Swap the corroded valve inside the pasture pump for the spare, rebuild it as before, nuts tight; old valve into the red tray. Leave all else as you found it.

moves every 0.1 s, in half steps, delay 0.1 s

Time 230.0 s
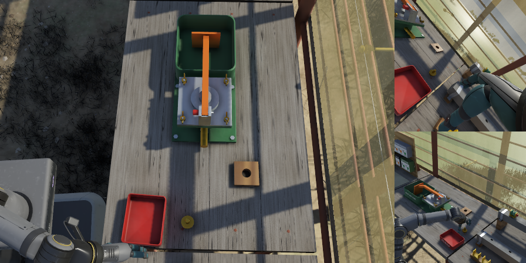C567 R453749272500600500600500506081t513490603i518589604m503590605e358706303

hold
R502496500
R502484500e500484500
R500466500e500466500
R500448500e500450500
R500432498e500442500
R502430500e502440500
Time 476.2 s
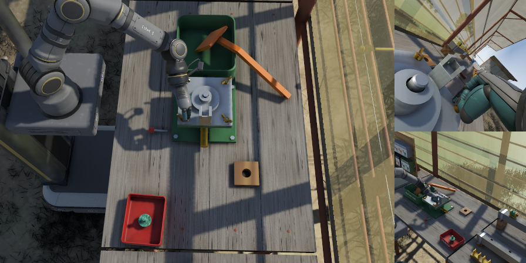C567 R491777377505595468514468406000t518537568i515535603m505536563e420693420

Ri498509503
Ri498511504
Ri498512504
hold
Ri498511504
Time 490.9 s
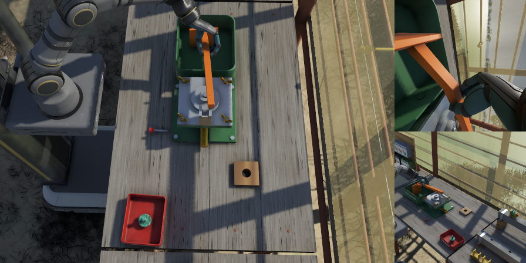C567 R507763430498578438600500497015t513524605i519550605m504552605e422693417

hold
hold
hold
R499500496504494501500
R498504492506488501500
R496506491508484500500
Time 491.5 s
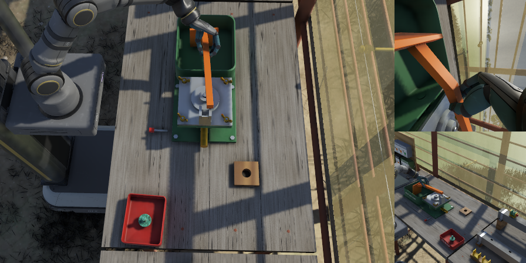C567 R507763429499579439600500498015t513524605i519551605m503552605e422692417

R496504491508490500500
R494504493
R495504495504502501500
R493504497
R494504499502504502500
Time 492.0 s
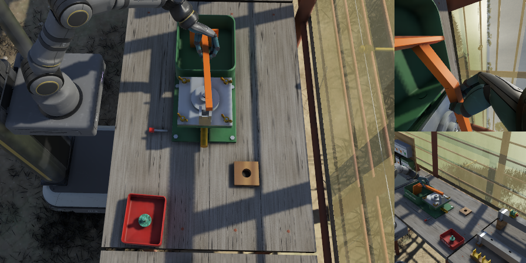C567 R506764428501581441600500502015t513524604i518551606m503552605e420690415

R494504499500504500500
R494504499500504500500
R494504499500506500500
R493504497
hold
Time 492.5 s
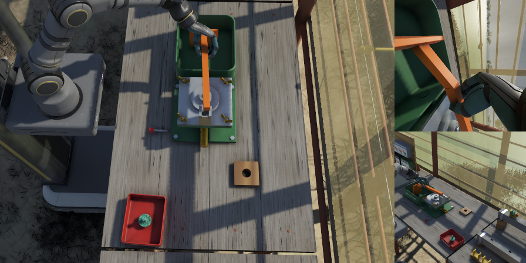C567 R505764428500581442600499499015t513525604i518551606m503552605e420690415

R499506494502502502500
R504508491504502501500
R508504490506502501500
R510502488
R509502486506502499500
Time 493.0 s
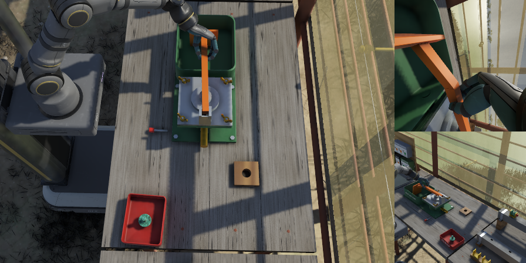C567 R506766427499582443600500498015t514524604i518551606m503552605e420691415

R507502484506502499500
R505502485
hold
R502500491
hold
